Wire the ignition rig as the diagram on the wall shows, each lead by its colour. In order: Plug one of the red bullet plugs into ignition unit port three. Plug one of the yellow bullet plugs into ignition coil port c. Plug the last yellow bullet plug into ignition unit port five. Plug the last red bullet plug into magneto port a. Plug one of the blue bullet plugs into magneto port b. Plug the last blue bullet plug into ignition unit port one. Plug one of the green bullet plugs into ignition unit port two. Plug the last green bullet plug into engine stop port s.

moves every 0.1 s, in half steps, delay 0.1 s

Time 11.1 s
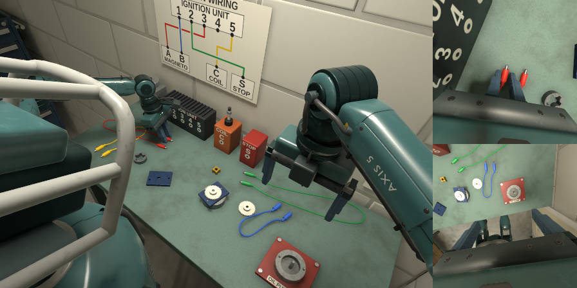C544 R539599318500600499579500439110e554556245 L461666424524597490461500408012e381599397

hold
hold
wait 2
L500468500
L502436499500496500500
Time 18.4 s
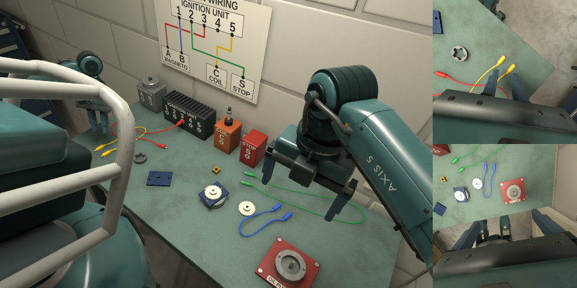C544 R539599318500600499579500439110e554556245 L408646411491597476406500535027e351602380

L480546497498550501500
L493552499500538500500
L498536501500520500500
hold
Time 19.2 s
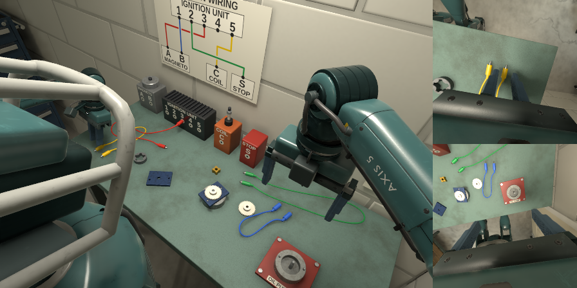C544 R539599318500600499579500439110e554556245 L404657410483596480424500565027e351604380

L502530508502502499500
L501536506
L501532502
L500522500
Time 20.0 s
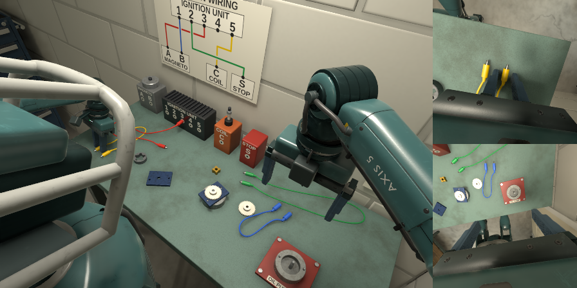C544 R539599318500600499579500439110e554556245 L404665411483597481424500565027e352605380

hold
L500500500500500500472
hold
hold
hold
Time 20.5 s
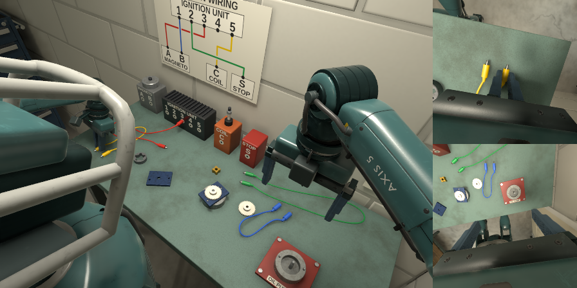C544 R539599318500600499579500439110e554556245 L404666411483597481424500565012e351605380

hold
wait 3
L500466500
L504432503500496500500e502486499
L517412511500482500500e515478510
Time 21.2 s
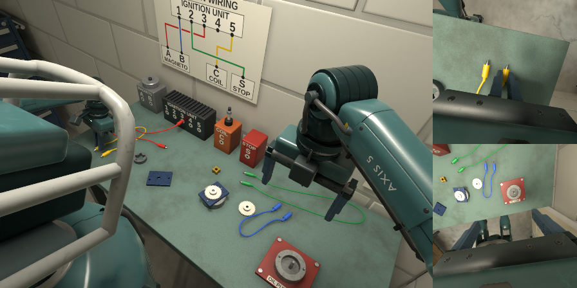C544 R539599318500600499579500439110e554556245 L404660412484597481424500565011e351603380

L530406522500466500500e528470521
L543402533500454500500
L552402537500444500500
L556406540500442500500
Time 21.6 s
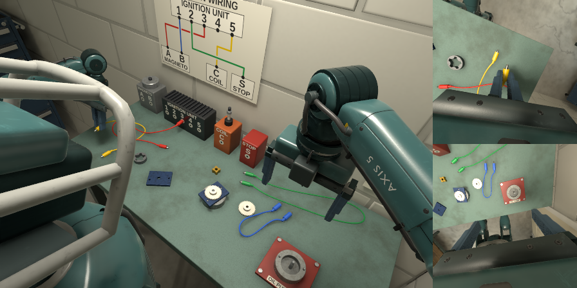C544 R539599318500600499579500439110e554556245 L412639417490597477409500541011e360596386

L557404542500442500500
L557404537500442500500e561450524
L557402533500440500500e558444514
L556400524502442499500e556438506
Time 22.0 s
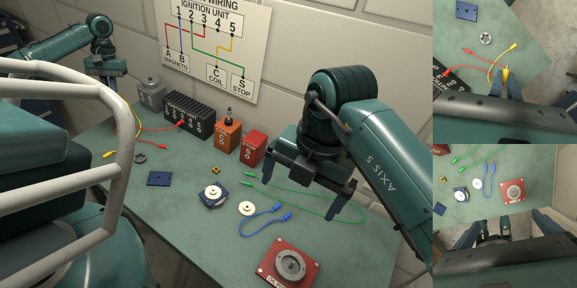C544 R539599318500600499579500439110e554556245 L425618426500597475400500497011e373585391

L555398513502444499500e553432496
L555394500500446500500e553428489
L553394489499448498500e548428480
L552396483501450497500e545428473
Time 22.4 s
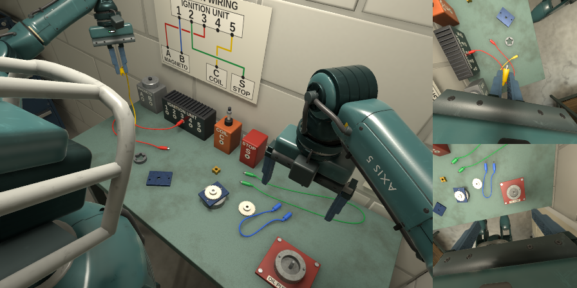C544 R539599318500600499579500439110e554556245 L437595428511597477410500456011e385569389

L550398479502452499500e550428466
L553398476500452500500e557428459
L557402471500448500500e560432456
L567424461500442500500e543456467
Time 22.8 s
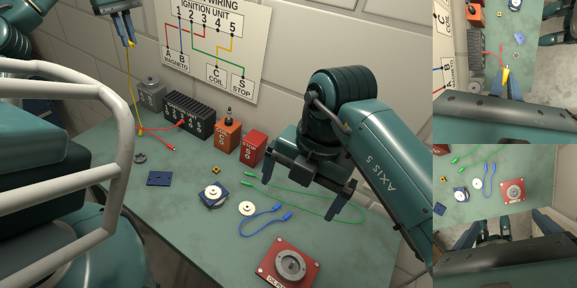C544 R539599318500600499579500439110e554556245 L448572423519597483433500426011e397554380

L581450449499436498500e525476479
L588488440499436498500e505490488
L588518436499438498500
L584534433499440498500e496494493
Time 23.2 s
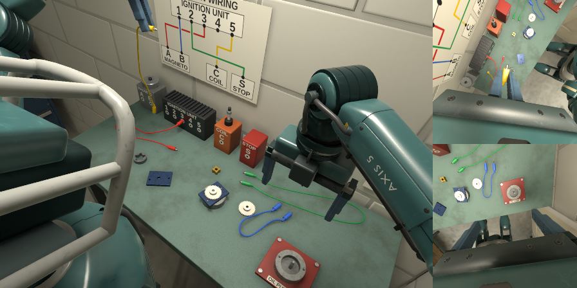C544 R539599318500600499579500439110e554556245 L466565411524597494474501403011e400550377

L582540434499442498500
L583546436498442496500e520494496
L582554437498442496500e531494494
L571570450499446498500e534492491
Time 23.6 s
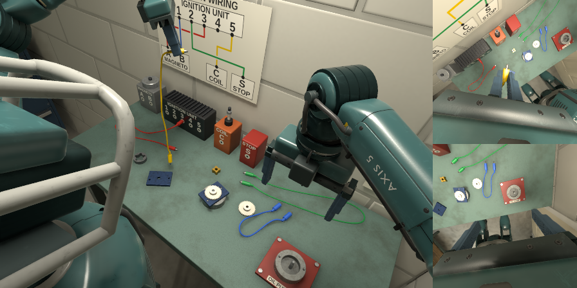C544 R539599318500600499579500439110e554556245 L485574396525597506519501402011e404548375

L557586466499452498500e532494492
L541604487499460498500e523502501
L524614503497468499500e516518521
L514614513497474499500e514532533
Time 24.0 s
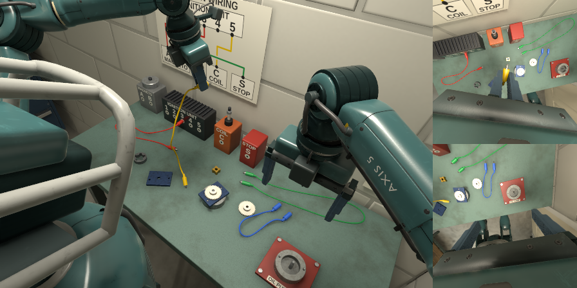C544 R539599318500600499579500439110e554556245 L496595390522597514551501414011e410549376

L511614517500476500500e515530528
L510616515500476500500e523526521
L510614515500478500500e525536529
L509616516500478500500e527550537
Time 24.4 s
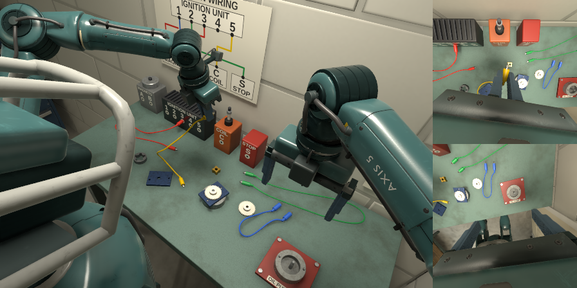C544 R539599318500600500579500439110e554556245 L498620393519597517566500425011e415556382

L510614518501478497500e529556536
L512608518502480499500e534552529
L515600519500484500500e536558528
L517584523500490500500e530554522
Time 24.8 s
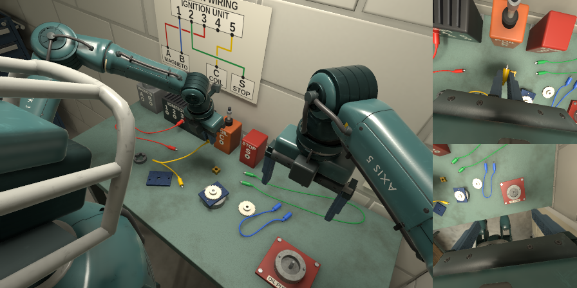C544 R539599318500600500579500439110e554556245 L501645397516597520577501436011e422569389

L515562524
L510534515
hold
hold
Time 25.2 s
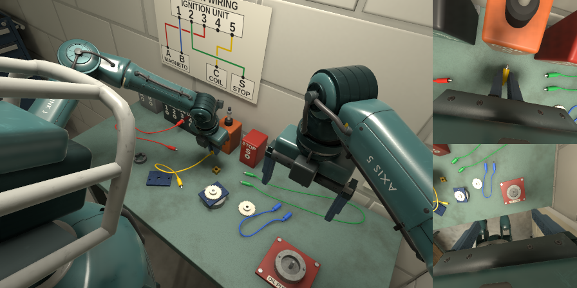C544 R539599318500600499579500439110e554556245 L504656401515597521579501439011e426574391

hold
hold
hold
hold
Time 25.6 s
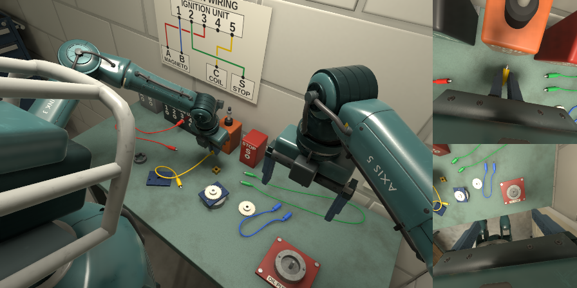C544 R539599318500600499579500439110e554556245 L504656401515597521579501439011e426574391

hold
L501500513498498501500
L502502524
L505502525498498501500
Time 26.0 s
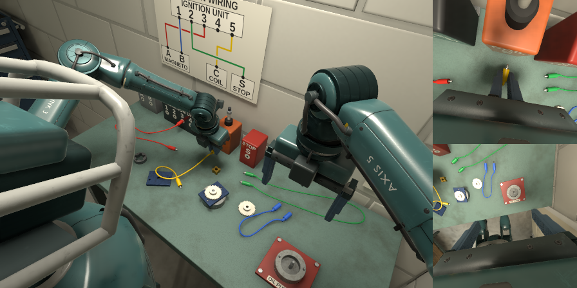C544 R539599318500600500579500439110e554556245 L504656403515597520579500439011e426575392

L511502519
L513500516
L514498517502500499500
L515496524
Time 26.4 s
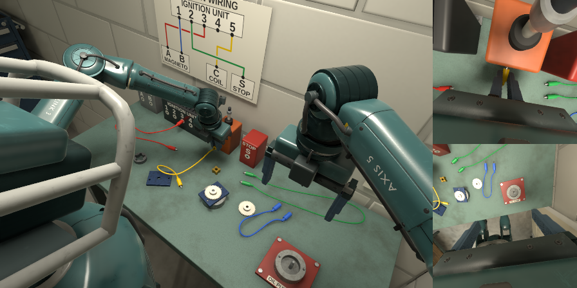C544 R539599318500600499579500439110e554556245 L506657407514597519580500440011e428578392

L519494531504500498500
L517494527
L513494523506498494500
hold
